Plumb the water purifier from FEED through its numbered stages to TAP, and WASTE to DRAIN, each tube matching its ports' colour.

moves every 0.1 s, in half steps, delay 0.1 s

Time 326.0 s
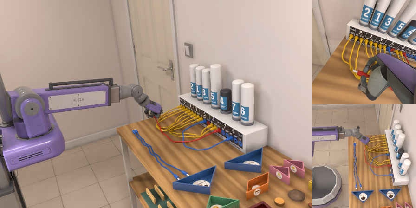C521 R482673625487595527599511506000t517536605i521557603m507532569r492528563l483531555e441619592

R578494446500562500500t504523481i504480483
R576498445500562500500t504525479i505478481l501500501
R576500447500562500500t504526478i506478480
R576500447498562499500
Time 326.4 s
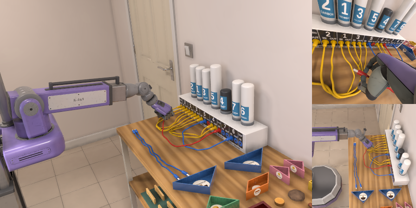C521 R497672615498595531593512466000t518536605i519557603m507533570r492529563l483531556e451618593

R578500446498562499500
R577502448500562500500
R577504448500564500500
R576508452500560500500
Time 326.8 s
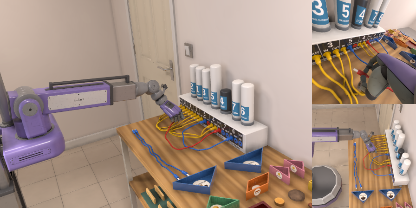C521 R512673605510595529572513432000t519536605i519557603m507533570r492529564l483531556e465619595

R573512459500554500500
R568518472500542500500
R563524487497530501500
R558528500498518499500t503524479
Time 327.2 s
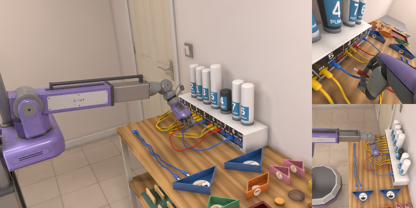C521 R526676598519595525546514412000t519536605i519557603m507533570r492529564l483531556e480622598

R548528509t502521484i505481485m500499499r499500498l501500500
R536524512500502500500t501517487i504484488m500499498r499499497l500500499
R524516511t500512491i503488492
R512508507m500500499r500500499
